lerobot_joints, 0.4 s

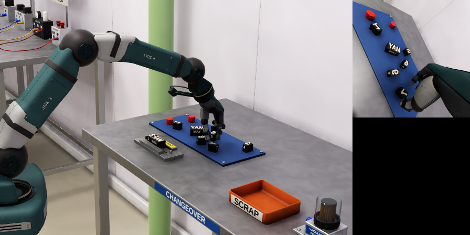R joints -16 32 80 38 -25, 673 172 56, -1 -27 -96, 80 58 -17, 24, tips 15 19 125, 16 74 125, 6 43 74. Torso joints 480. Camera 161 -1451 736, 22 91 -34, 97 -23 2
{"j1.pos": -15.7, "j2.pos": 32.3, "j3.pos": 80.2, "j4.pos": 38.2, "j5.pos": -25.5, "grip.pos": 25, "thumb_x.pos": 15.0, "thumb_y.pos": 19.4, "thumb_z.pos": 124.6, "index_x.pos": 15.5, "index_y.pos": 74.1, "index_z.pos": 125.3, "middle_x.pos": 5.8, "middle_y.pos": 43.5, "middle_z.pos": 74.3, "t1.pos": 480.0}

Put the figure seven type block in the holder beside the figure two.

{"j1.pos": -15.6, "j2.pos": 32.7, "j3.pos": 81.7, "j4.pos": 36.3, "j5.pos": -25.6, "grip.pos": 17, "thumb_x.pos": 15.0, "thumb_y.pos": 25.4, "thumb_z.pos": 124.6, "index_x.pos": 15.5, "index_y.pos": 70.1, "index_z.pos": 125.3, "middle_x.pos": 5.7, "middle_y.pos": 43.7, "middle_z.pos": 73.8, "t1.pos": 480.0}
